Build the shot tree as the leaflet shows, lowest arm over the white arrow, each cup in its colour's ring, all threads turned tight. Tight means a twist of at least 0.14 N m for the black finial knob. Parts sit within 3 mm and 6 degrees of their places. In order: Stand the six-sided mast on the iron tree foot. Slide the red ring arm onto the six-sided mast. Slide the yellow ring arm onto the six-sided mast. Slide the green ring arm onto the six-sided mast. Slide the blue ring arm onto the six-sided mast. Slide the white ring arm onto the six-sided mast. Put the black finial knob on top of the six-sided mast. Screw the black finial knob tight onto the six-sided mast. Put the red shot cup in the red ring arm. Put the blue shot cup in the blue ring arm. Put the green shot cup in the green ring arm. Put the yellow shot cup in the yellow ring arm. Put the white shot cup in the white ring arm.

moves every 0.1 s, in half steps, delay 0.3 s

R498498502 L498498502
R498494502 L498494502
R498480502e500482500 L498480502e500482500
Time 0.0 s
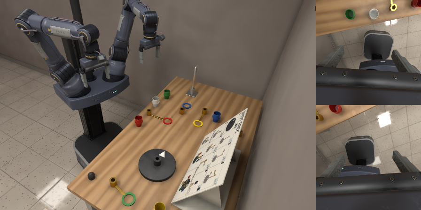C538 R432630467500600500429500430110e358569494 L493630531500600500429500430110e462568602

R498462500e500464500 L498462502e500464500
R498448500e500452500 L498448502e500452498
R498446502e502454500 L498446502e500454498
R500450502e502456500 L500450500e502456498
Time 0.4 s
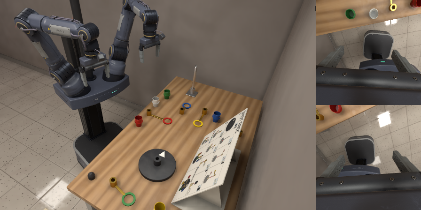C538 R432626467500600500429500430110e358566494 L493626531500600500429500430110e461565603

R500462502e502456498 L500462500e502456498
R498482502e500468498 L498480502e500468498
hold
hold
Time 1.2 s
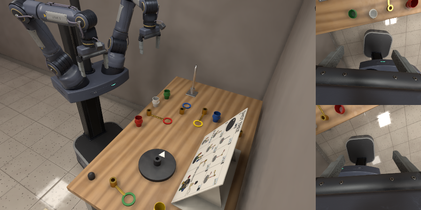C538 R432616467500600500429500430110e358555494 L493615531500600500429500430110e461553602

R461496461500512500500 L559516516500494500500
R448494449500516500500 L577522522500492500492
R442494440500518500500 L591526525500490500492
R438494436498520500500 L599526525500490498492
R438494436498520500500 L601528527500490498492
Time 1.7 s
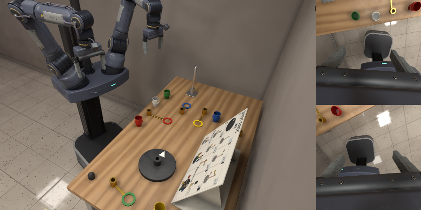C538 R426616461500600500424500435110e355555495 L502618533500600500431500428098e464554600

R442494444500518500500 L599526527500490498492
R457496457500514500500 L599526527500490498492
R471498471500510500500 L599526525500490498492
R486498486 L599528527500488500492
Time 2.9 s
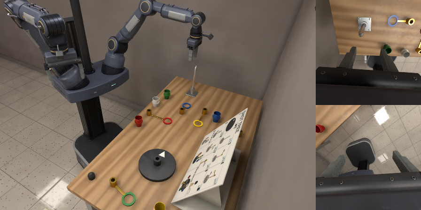C538 R409614442500600500413500451110e351555495 L562637549500600500449500414050e492572582

hold
L498498502
hold
hold
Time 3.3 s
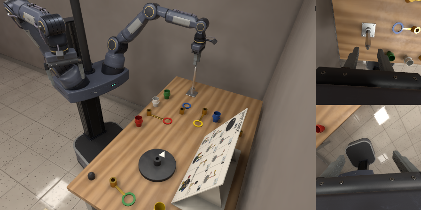C538 R409614442500600500413500451110e351555495 L566642550500600500451500413042e494574581

hold
R498498502 L496496502
R496498504
hold
hold
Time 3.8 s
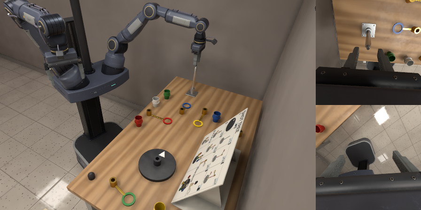C538 R409614442500600500413500451110e351555495 L566642550501600500451500413042e494574581

hold
L498512500500498500500
L500530502
L500548502
L500554502
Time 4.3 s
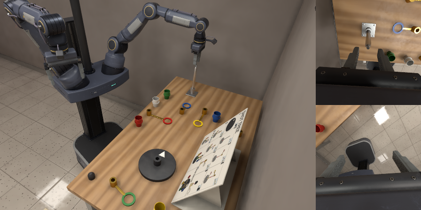C538 R409614442500600500413500451110e351555496 L566643550501600500452500413042e494574581

L498558502
L498554502
L498542500
L498526500
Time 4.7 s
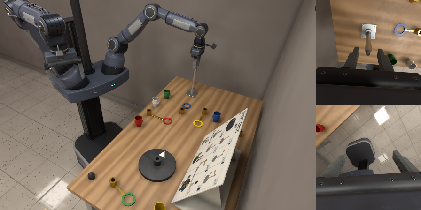C538 R409614442500600500413500451110e351555496 L566652550500600500452500412042e496576581

L498512502
hold
hold
L498498500500500502492
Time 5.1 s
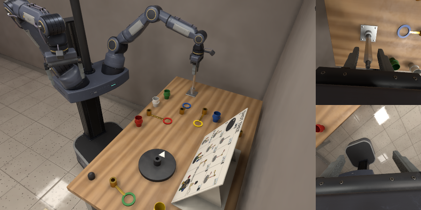C538 R409614442500600500413500451110e351555496 L566660550500600500452500412042e498578580

hold
hold
hold
L498498502500500498492
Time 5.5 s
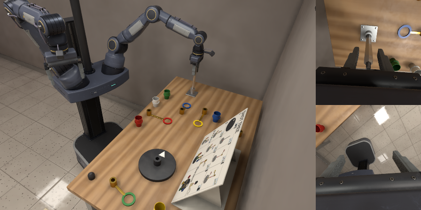C538 R409614442500600500413500451110e351555496 L566661550500600500452500412042e498579580

hold
L498498502500500500492
hold
L498498500500500500492
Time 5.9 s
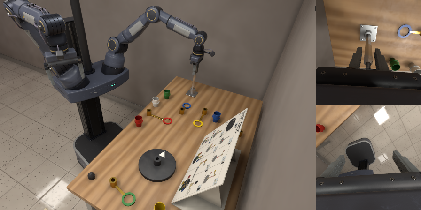C538 R409614442500600500413500451110e351555496 L566661550500600500452500412028e498578580

hold
L498498500500500500493
hold
L498496502
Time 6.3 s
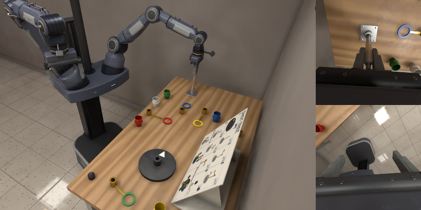C538 R409614442500600500413500451110e351555496 L566661550500600500452500412016e498578580

L498484502
L498468502
L498450500
L498440500
L498442500
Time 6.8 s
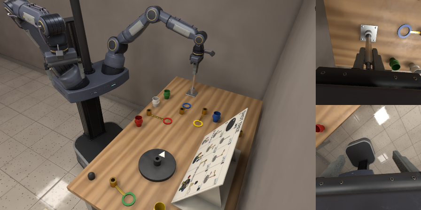C538 R409614442500600500413500451110e351555496 L566659550500600500452500412015e497578580

L498456502
L498476502
hold
hold
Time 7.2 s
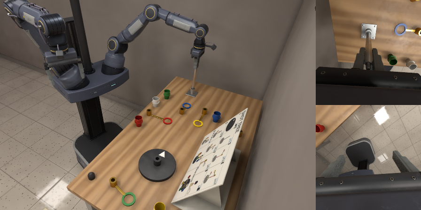C538 R409614442500600500413500451110e351555496 L566648550500600500452500412015e496576581

hold
hold
L496488500
L496478500
L498462500
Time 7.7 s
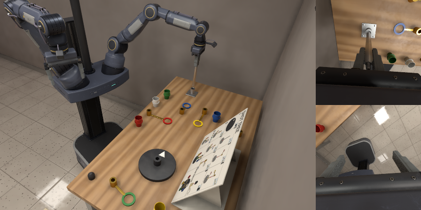C538 R409614442500600500413500451110e351555496 L566646550500600500452500412015e495576581

L498456502
L498458502
L498470502
L498482500
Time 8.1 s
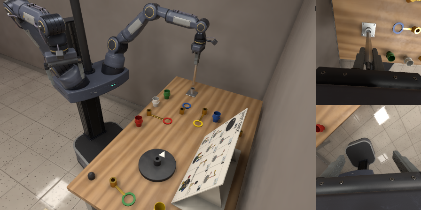C538 R409614442500600500413500451110e351555496 L566640550500600500452500412015e495575581

hold
hold
hold
B502499501
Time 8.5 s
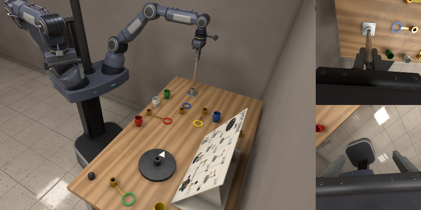C538 R409614442500600500413500451110e351555496 L566636550500600500452500412015e494575581

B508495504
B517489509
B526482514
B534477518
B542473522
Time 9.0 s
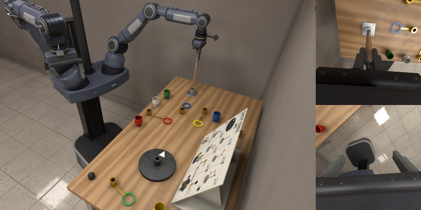C538 R411614440500600500413500450110e353555491 L567636549500600500453500412015e495575578

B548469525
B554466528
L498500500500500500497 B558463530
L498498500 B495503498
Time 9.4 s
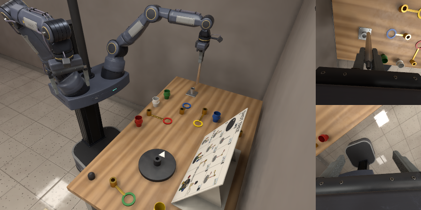C538 R423614422500600500417500445110e362555470 L572636540500600500458500409008e499575565

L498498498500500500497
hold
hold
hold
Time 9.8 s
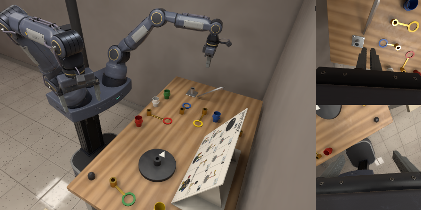C538 R432617407499600502420500440110e365555457 L574638534498600502463501407000e497573559

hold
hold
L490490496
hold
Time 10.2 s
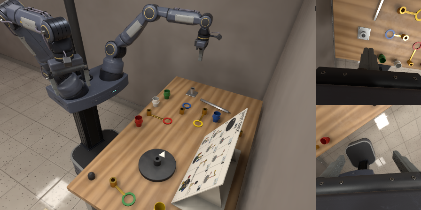C538 R426614419500600500417500444110e364555466 L574637540499600500460499409000e499575563

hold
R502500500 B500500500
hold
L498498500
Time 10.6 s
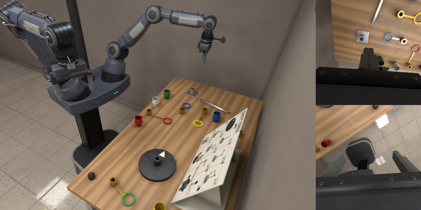C538 R426614417500600500417500444110e364555465 L573636538500600500460500408000e499574563

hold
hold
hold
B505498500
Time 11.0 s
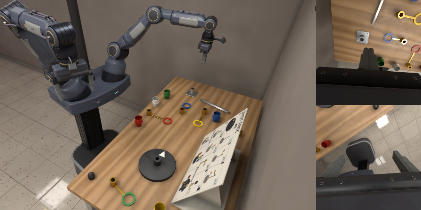C538 R426614417500600500417500444110e364555465 L574636538500600500460500408000e500574563

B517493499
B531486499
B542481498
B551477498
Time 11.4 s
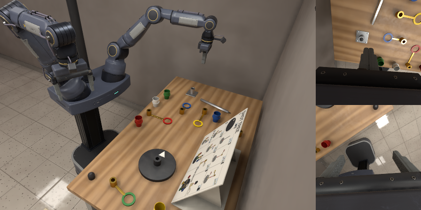C538 R428614414500600500417500444110e365555463 L575636535500600500460500409000e501575560

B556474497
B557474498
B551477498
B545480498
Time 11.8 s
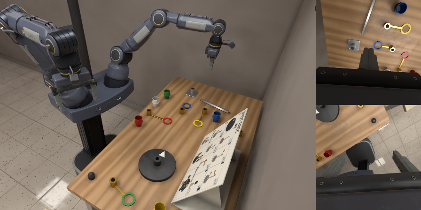C538 R436614395500600500417500444110e374555443 L584636514500600500459500409000e510575539

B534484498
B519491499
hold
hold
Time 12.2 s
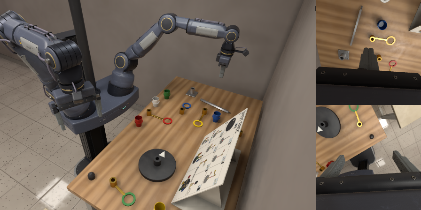C538 R444615375500600501417500445110e382555425 L593636494499600500458500409000e518574520

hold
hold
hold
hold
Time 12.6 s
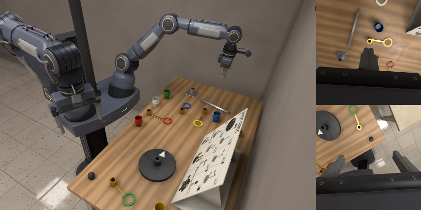C538 R444614375500600500417500445110e382555423 L593636493500600500459500409000e519574519

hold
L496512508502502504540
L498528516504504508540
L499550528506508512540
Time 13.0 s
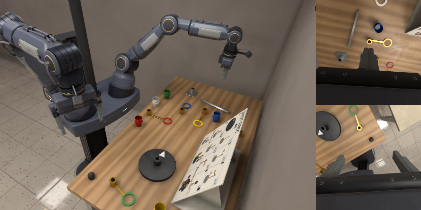C538 R444614374500600500417500445110e383555423 L593636493500600500458500409000e519574519

L499566540508512516540
L497576546511514520537
L497582550513514522500
L497584550513514520500
